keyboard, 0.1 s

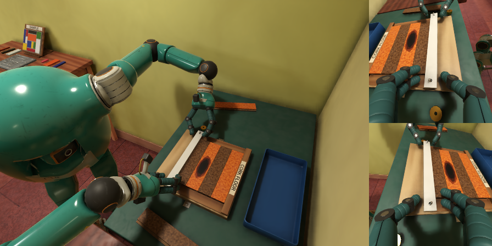R -74 554 355, 49 66 57, 85 -23 -48, 39, tips 0 -29 146, 12 27 147, -12 28 147. L 30 555 552, -18 71 -68, -87 21 44, 39, tips 0 28 146, 12 -28 147, -12 -28 147. Base. Camera 585, -3 68 74, 100 5 0

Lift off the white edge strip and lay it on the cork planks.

R> f1 x18 L> f1 x18
